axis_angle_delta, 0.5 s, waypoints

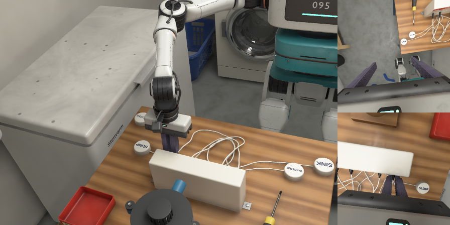R 605 -328 67, 8 0 -100, 1 -100 0, 10. L 395 195 355, 0 0 -100, 0 -100 0, 128. Base. Camera 1218 65 894, -64 -39 -66, -41 90 -14

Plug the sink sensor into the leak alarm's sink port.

right position: -0.1 0.0 0.0; rotation: 0.89 0.17 0.42 0.2; gripper: 2.7
left position: 0.0 0.0 0.0
base: 0.0 0.0 0.0
